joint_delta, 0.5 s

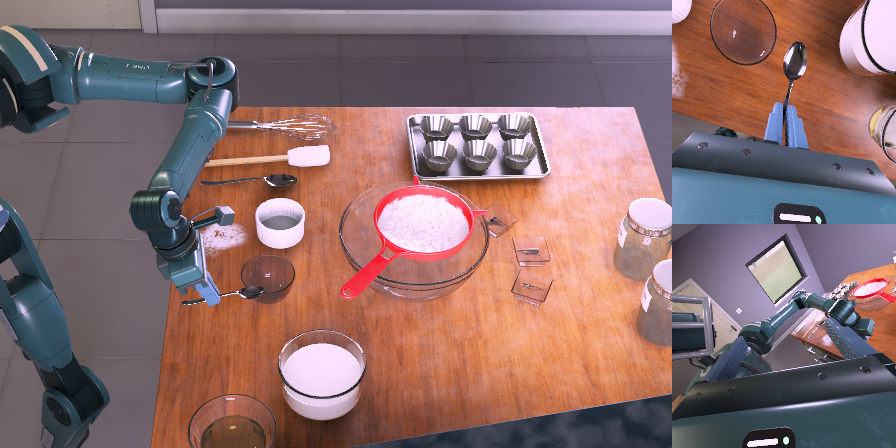R joints 63 24 -12 101 -56 84 -3, 383 -78 442, -26 96 -7, 91 22 -35, 110. L joints 90 43 -92 104 -109 96 115, 495 226 96, 21 27 -94, 80 -59 2, 6. Torso joints 437. Camera 1490 -530 1442, -50 52 -69, 72 70 1

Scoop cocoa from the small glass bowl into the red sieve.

R490503499505501498494500 L497500494500496493502494 T550
